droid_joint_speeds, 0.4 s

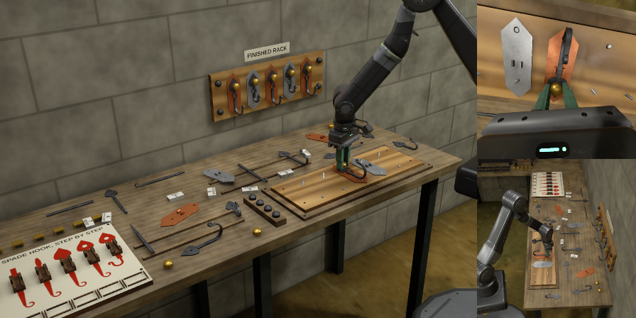R joints -38 52 91 0 37 33, 482 246 846, 0 0 -100, -8 100 0, 24. Torso joints 501. Base. Camera -402 1426 1572, 69 -58 -43, -66 -75 -5

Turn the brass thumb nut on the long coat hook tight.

[0.00, 0.00, 0.01, 0.00, -0.01, 2.24, 0.81, 0.000, 0.000, 0.000, 0.000]
